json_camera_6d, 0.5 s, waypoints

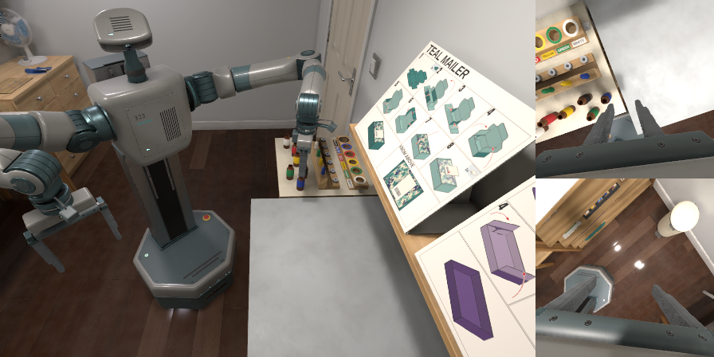R -454 181 733, 0 75 67, -73 46 -51, 128. L 131 -37 1077, 1 75 66, -18 65 -74, 48. Base. Camera 856, 0 -75 -66
{"right": {"position": [-0.454, 0.181, 0.733], "rotation": [0.684, 0.483, -0.546, -0.729, 0.457, -0.509], "gripper": 0.128}, "left": {"position": [0.131, -0.037, 1.077], "rotation": [0.983, 0.115, -0.144, -0.183, 0.650, -0.737], "gripper": 0.048}, "base": [0.000, 0.000, 0.000]}

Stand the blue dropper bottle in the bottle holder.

{"right": {"position": [-0.454, 0.181, 0.734], "rotation": [0.684, 0.483, -0.547, -0.729, 0.456, -0.510], "gripper": 0.128}, "left": {"position": [0.138, -0.034, 1.172], "rotation": [1.000, -0.024, 0.014, 0.026, 0.665, -0.747], "gripper": 0.048}, "base": [0.000, 0.000, 0.000]}
